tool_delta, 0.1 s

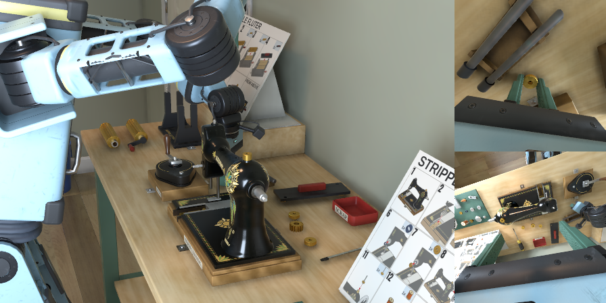R -11 285 1318, 0 100 0, -30 0 95, 110. L -5 680 1608, 0 100 1, -41 1 -91, 27. Base. Camera 696, 0 35 94, 100 0 0

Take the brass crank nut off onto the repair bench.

R500500500 L500500501500500500511 B500500500
